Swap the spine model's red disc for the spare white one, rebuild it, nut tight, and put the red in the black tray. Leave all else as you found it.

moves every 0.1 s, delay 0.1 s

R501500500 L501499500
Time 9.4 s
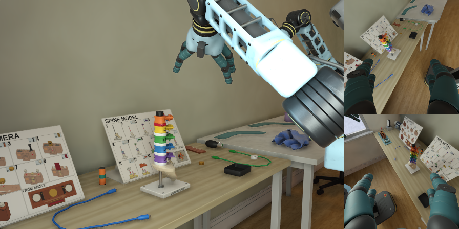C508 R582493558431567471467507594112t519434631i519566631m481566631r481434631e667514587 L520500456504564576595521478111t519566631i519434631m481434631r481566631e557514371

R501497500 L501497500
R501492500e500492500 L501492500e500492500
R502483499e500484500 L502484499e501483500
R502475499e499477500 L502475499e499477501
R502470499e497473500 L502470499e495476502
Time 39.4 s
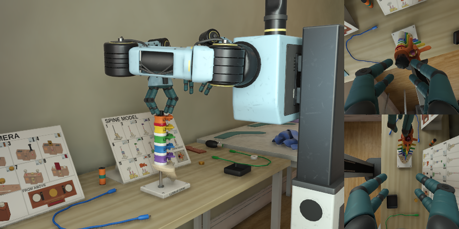C508 R523522578474592471426500567057t519463631i519537631m481537631r481463631e605503611 L490538543503600492593500537034t518525631i519475631m481475631r481524631e467493475

L490500500500574500500e500497499
L490500503500574500500
L492500505500574500500
L493499507500574500500
L496499508500574500500
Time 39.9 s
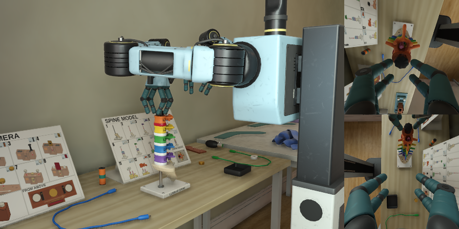C508 R523522578474592471426500567057t519463631i519537631m481537631r481463631e605503611 L485538545494600494566500425034t518525631i519475631m481475631r481524631e467493475

L498499509500572500500t500495500i500505500m500505500r500495500
L499499507500558500500
L500500505500540500500t500495500i500505500m500505500r500495500
L501500502500522500500t500495500i500501500m500505500r500495500
Lt500497499i500506498m500504499r500495499
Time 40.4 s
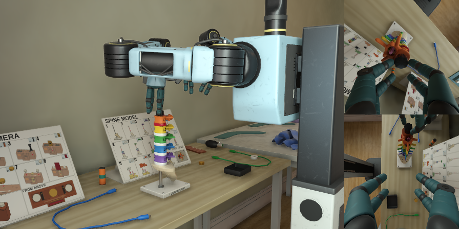C508 R523522578474592471426500567057t519463631i519537631m481537631r481463631e605503611 L483538548492600501486499401025t518520631i519478632m481480631r481520631e467494475

Lt500486494i500524490m500521491r500479491
L501499498501496500500t500476488i500539478m500534479r500466479
L501499495500476500500t500474486i500542473m500534477r500467477
L501499492500454500500t500474487i500542475m500525484r500475484
L502499490500438500500t500475488i500540476m500523485r500477485
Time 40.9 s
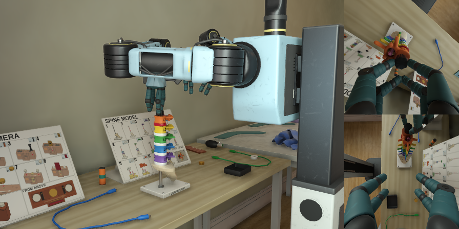C508 R523522578474592471426500567057t519463631i519537631m481537631r481463631e605503611 L484538548492600500496500400020t518517630i519480631m481495625r481505625e467494475

L504499490500432500500t500476489i500539478m500522486r500478486
L506499490500430500500t500477490i500537479m500521487r500479487e501496502
L507499491500430500500t500478490i500536480m500519488r500481488
L509499493500430500500t500479491i500535482m500518489r500482489
L510499495500430500500t500480491i500533483m500517490r500483490
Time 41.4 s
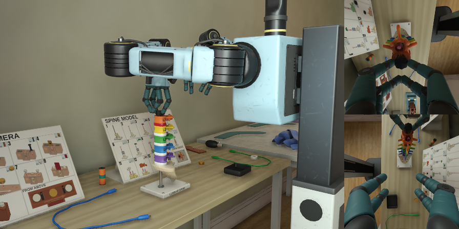C508 R524522578474592471426500567057t519463631i519537631m481537631r481463631e605503611 L486538544495600493583500444021t518517630i519480631m481495626r481505626e467493475

L510499497500429500500t500480492i500533484m500516491
L510499499500429500500t500481492i500532484r500484491
L510499501500429500500
L509499502500430500500i500531485m500515491r500485491
L508499504500430500500t500481492i500530486m500514492r500486492
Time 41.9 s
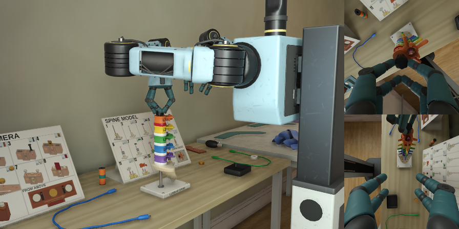C508 R524522578474592471426500567057t519463631i519537631m481537631r481463631e605503611 L490538544504600492590500544021t518518630i519481631m481495626r481505626e467493475

L507499506500430500500e500496499
L505499507500429500500i500529486e500495499
L503499507500429500500t500482493m500514493e500495499
L501499508500429500500e500496499
L499499508500429500500e500497499
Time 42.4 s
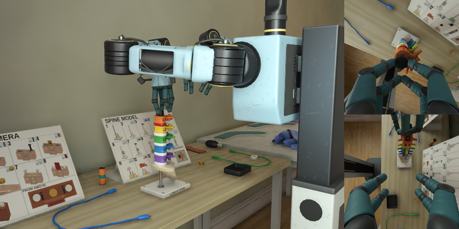C508 R524522578474592471426500567057t519463631i519537631m481537631r481463631e605503611 L493538548509600499506500600021t518518630i519481631m481494627r481505626e467491475

L497499507501430500500e500495498
L495499506501430500500i500528487m500513493r500487493
L493499505500430500500t501483493i500527488m500512493r500488494
L492499504500429500500
L491499502500429500500m500512494
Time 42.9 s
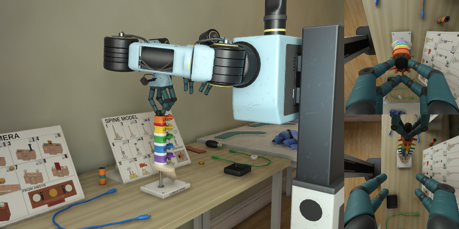C508 R523522578474592471426500567057t519463631i519537631m481537631r481463631e605503611 L491538552505600507416500555021t518518630i519481631m481494627r481505627e467489474

L490499499500429500500t500483494i500526489m500511494r500488494
L490499497500430500500
L491499495500430500500
L492499493500429500500t500484494i500526489m500510495r500489494e502491501
L493499492500433501500i500525489r500490495
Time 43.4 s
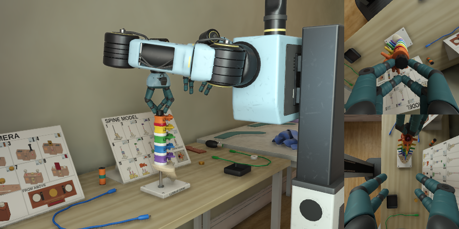C508 R523522578474592471426500567057t519463631i519537631m481537631r481463631e605503611 L486538552497600508411500454021t518518630i519481631m481494627r481505627e467487474

L496497493500451501500t500485494m500509495
L498496495500473500500i500524489r500491495
L500496497500489500500t500485495i500524490m500509496
hold
hold
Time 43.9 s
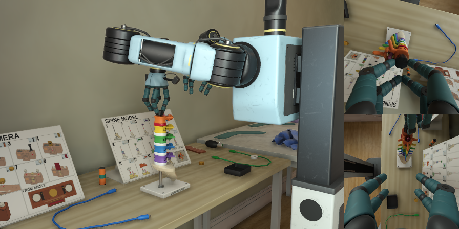C508 R523522578474592471426500567057t519463631i519537631m481537631r481463631e605503611 L484537550493600505449500414021t518518631i519480631m481494627r481506627e467485474

Lt500486495i500523490m500508496r500492496
Lt500488495i500522491m500506497r500494497
Lt500489496i500520492m500504498r500496498
L501499499i500519493
hold
hold
hold
L501499499500500500500
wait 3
L501499499
Lm500504498r500496498
Lm500503498r500497498
hold
Lt500491497i500516494
L501498499500501500500t500497499i500506498m500500499r500499499
L501497499500503500500t500501500i500499500m500498500r500502500
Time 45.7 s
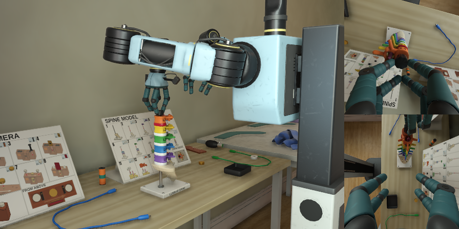C508 R523522578474592471426500567057t519463631i519537631m481537631r481463631e605503611 L484537550492600505449500414022t518518631i519480631m481493627r481506627e467485474

L501496499t500503500i500497500m500496501r500504501
Lt500504500i500495500m500495501r500505501
Lt500506500i500494500m500488503r500512503
Lt500503500i500498500m500488503r500513503
Lm500489502r500511502
